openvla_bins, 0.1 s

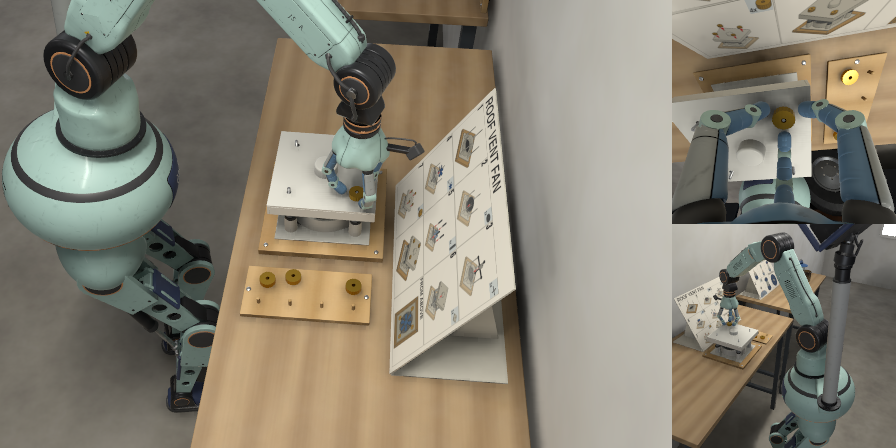R 39 -60 1272, -2 63 78, -68 56 -47, 39, tips 0 -27 146, 24 13 146, -24 14 146. Base. Camera 1071, 1 -64 -77

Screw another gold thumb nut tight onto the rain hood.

127 127 122 125 122 117 70 128 128 128 128 128 128 128 128 128 128 128 128
